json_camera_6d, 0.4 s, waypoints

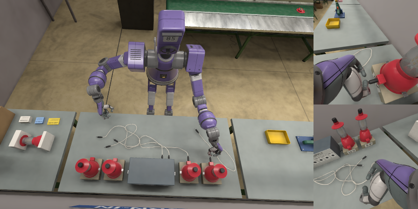R -330 69 1182, 67 35 65, -51 86 6, 11, tips 17 28 106, 17 66 108, 6 43 74, -10 40 66. L 395 368 1149, -33 82 47, -92 -18 -34, 5, tips 16 -33 106, 18 -60 108, 6 -45 64, -11 -42 57. Base. Camera 1254, 3 -48 -88
{"right": {"position": [-0.330, 0.069, 1.182], "rotation": [0.533, 0.374, -0.759, -0.511, 0.857, 0.064], "gripper": 0.011, "thumb": [0.017, 0.028, 0.106], "index": [0.017, 0.066, 0.108], "middle": [0.006, 0.043, 0.074], "ring": [-0.010, 0.040, 0.066]}, "left": {"position": [0.395, 0.368, 1.149], "rotation": [0.192, 0.548, -0.814, -0.922, -0.182, -0.340], "gripper": 0.005, "thumb": [0.016, -0.033, 0.106], "index": [0.018, -0.060, 0.108], "middle": [0.006, -0.045, 0.064], "ring": [-0.011, -0.042, 0.057]}, "base": [0.000, 0.000, 0.000]}

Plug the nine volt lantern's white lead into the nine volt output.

{"right": {"position": [-0.330, 0.069, 1.182], "rotation": [0.533, 0.374, -0.759, -0.511, 0.857, 0.064], "gripper": 0.012, "thumb": [0.017, 0.028, 0.106], "index": [0.017, 0.065, 0.108], "middle": [0.006, 0.043, 0.074], "ring": [-0.010, 0.040, 0.065]}, "left": {"position": [0.398, 0.338, 1.148], "rotation": [-0.087, 0.529, -0.844, -0.898, -0.408, -0.163], "gripper": 0.011, "thumb": [0.017, -0.028, 0.106], "index": [0.017, -0.066, 0.108], "middle": [0.006, -0.043, 0.074], "ring": [-0.010, -0.041, 0.066]}, "base": [0.000, 0.000, 0.000]}
